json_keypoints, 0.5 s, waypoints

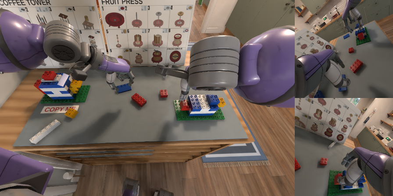R 430 -40 121, 0 0 -100, 99 -12 0, 40, tips 15 19 124, 23 74 125, 6 75 125, -10 40 66. L 416 186 98, 0 0 -100, -71 71 0, 25, tips 15 -19 124, 15 -75 125, 6 -44 74, -10 -40 66. Base. Head 15 55. Camera 159 19 434, 55 15 -82, 26 -96 0
{"right": {"points": [429.8, -39.5, 240.8, 400.0, -36.1, 120.8, 459.7, -43.6, 120.9], "thumb": [15.2, 19.4, 123.8], "index": [23.3, 74.2, 125.3], "middle": [6.2, 74.9, 125.1], "ring": [-9.9, 39.8, 66.1]}, "left": {"points": [416.2, 186.5, 218.1, 400.2, 202.2, 98.1, 431.8, 170.5, 98.1], "thumb": [14.6, -19.3, 124.0], "index": [15.4, -74.6, 124.9], "middle": [6.2, -43.5, 73.9], "ring": [-10.0, -40.1, 65.7]}, "base": [0.0, 0.0, 0.000], "head": [0.266, 0.960]}

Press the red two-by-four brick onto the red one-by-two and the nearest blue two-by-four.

{"right": {"points": [424.2, 93.6, 210.8, 397.0, 105.8, 90.7, 452.2, 81.2, 90.9], "thumb": [15.3, 19.7, 124.0], "index": [23.3, 74.4, 125.3], "middle": [6.2, 75.1, 125.1], "ring": [-9.9, 39.6, 66.1]}, "left": {"points": [350.1, 313.1, 198.1, 345.1, 335.1, 78.1, 355.3, 291.9, 78.0], "thumb": [14.7, -19.1, 124.0], "index": [15.4, -73.6, 124.8], "middle": [6.2, -43.4, 73.4], "ring": [-10.0, -40.6, 65.5]}, "base": [-0.2, 0.2, 0.000]}
